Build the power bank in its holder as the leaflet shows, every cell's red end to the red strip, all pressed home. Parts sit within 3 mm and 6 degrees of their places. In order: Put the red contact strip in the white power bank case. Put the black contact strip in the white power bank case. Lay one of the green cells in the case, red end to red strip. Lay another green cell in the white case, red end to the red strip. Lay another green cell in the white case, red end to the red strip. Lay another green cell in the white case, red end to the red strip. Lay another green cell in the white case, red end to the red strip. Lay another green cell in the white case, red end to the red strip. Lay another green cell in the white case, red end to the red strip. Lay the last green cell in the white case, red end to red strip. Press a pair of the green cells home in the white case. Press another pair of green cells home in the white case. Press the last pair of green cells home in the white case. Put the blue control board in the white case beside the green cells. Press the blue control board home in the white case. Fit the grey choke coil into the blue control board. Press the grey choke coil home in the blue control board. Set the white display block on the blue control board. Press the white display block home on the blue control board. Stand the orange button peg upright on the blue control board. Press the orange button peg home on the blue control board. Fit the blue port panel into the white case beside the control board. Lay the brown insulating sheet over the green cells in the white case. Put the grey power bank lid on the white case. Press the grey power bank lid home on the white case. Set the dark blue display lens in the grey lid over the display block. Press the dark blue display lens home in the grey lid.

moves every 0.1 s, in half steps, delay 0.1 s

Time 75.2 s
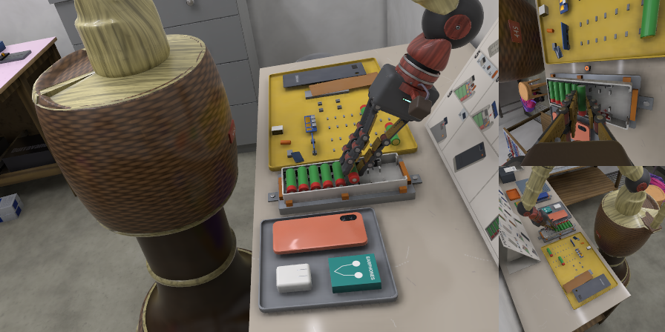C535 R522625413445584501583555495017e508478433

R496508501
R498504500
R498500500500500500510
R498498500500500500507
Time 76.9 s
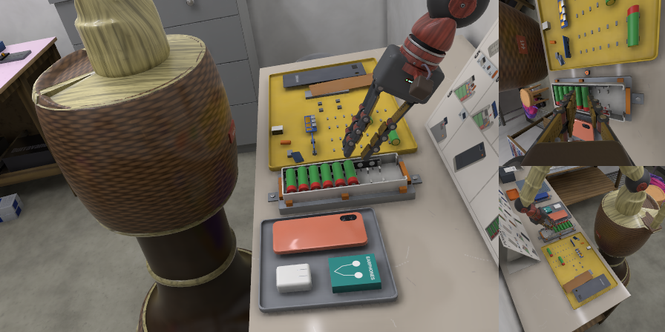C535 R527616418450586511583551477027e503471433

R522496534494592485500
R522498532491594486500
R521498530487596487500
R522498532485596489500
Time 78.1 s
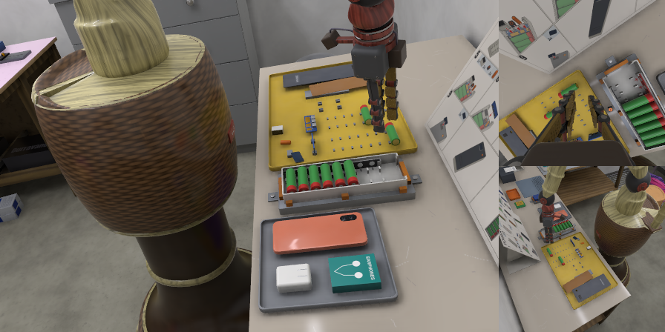C535 R541617437510599513435516425027e491454444

R510502518494564508500
R510502518494564510500
R511504520496566511500
R516508525496570511500
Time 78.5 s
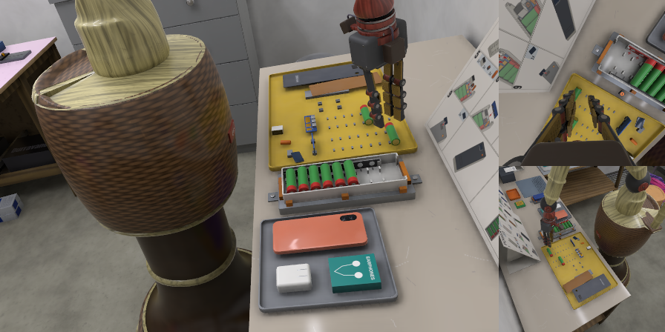C535 R544618441507600503408507463027e496455450

R517512529496570511500
R514522524498552509500
R510532516501526504500
R502526508502510502500
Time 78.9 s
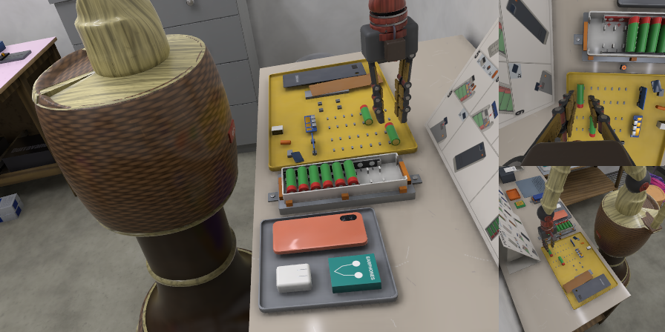C535 R547622446500600500400500502027e501458454

hold
hold
hold
hold
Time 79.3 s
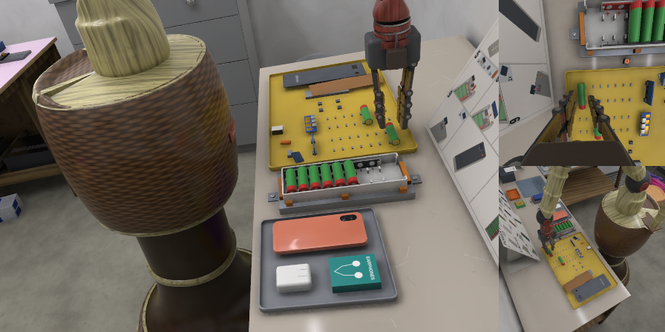C535 R548625447499600500400499506027e504461454

hold
hold
R497496497
R497496497
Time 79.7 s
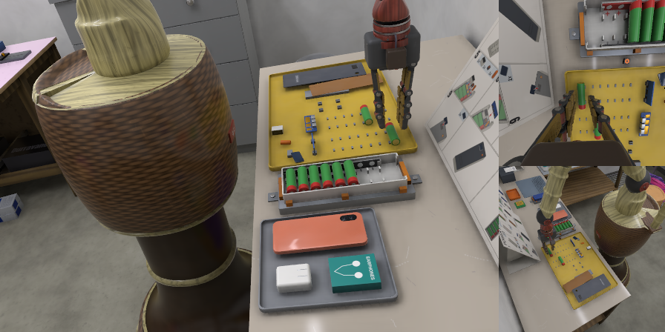C535 R548625447499600501400499506027e504461454

hold
hold
R500512500500498498500
R500526500
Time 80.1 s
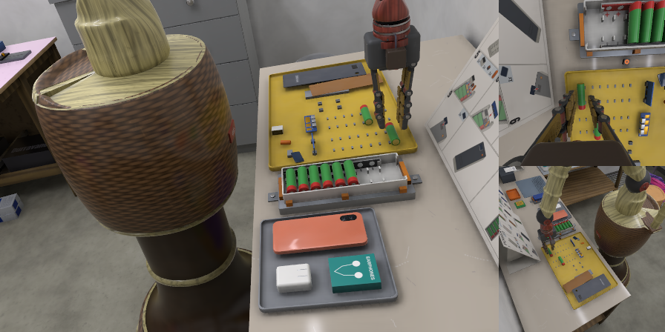C535 R548626447500600500400500506027e504462453

R500526500
R500516500
R498508500
R496504499
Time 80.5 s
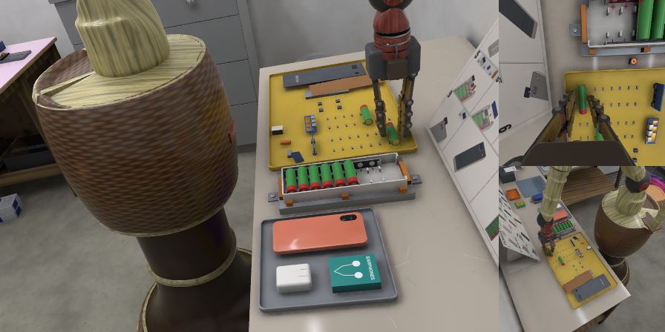C535 R548631447500600500400500505027e507465453

R498502498
hold
hold
R498496498500500500485
hold
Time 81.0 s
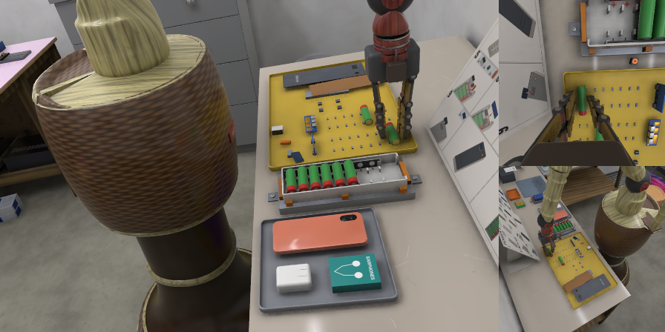C535 R548632447500600500400500505027e507466453

hold
hold
hold
hold
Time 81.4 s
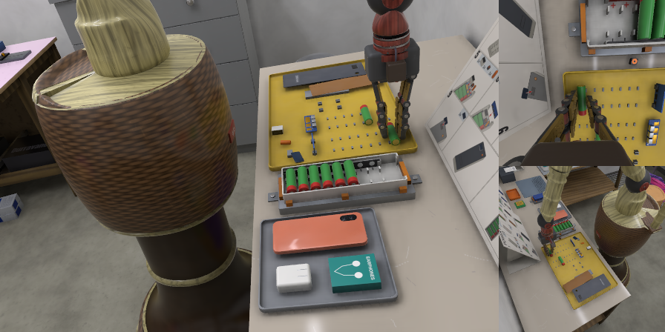C535 R548632447500600500400500505018e507466453

hold
R498498500500500500493
hold
hold
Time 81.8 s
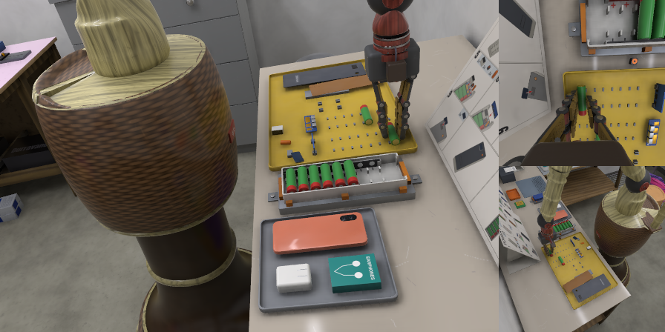C535 R548632447500600500400500505017e507466453

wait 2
R500486498
R498472498
R498448498
R495430495500496500500
R487436480499474496500
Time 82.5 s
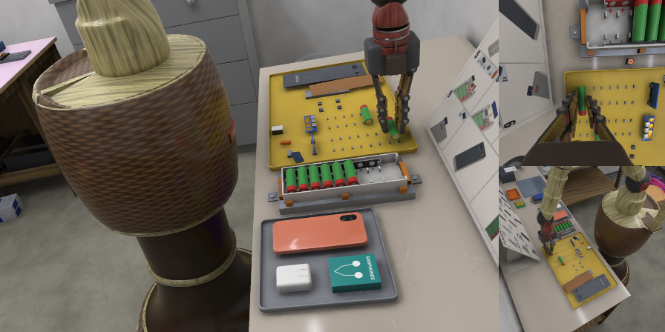C535 R548624447500600500400500505017e501458454

R482458465500448492500
R481480463504436489500
R487490470504434489500
R487494478504434489500
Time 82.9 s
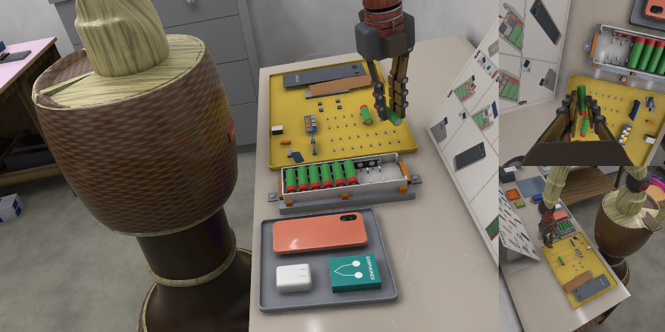C535 R545617440507600503405507468017e495453449

R487494480506434490500
R487494480506434490500
R487494478508430492500
R484496477510422491500
